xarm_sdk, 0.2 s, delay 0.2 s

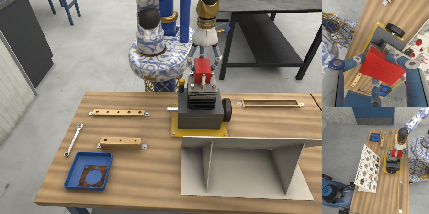R 325 291 993, 3 1 -100, 98 20 3, 57, tips 0 -34 145, 33 19 146, -33 19 146. Base. Camera 1024 341 1450, -68 -22 -70, -26 96 -4
arm.set_servo_cartesian([325.0, 291.0, 993.2, 178.5, 0.0, 101.3])
arm.set_gripper_position(344)
arm.move_thumb(0.0, -34.2, 145.5)
arm.move_index(32.5, 19.5, 146.1)
arm.move_middle(-32.8, 19.4, 146.0)
base.move(0.0, 0.0, 0.0)

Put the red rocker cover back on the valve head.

arm.set_servo_cartesian([324.9, 291.1, 986.4, 178.4, 0.0, 101.3])
arm.set_gripper_position(251)
arm.move_thumb(0.0, -15.2, 139.5)
arm.move_index(-5.7, 5.2, 127.8)
arm.move_middle(5.3, 5.4, 127.9)
base.move(-0.1, 0.0, 0.0)
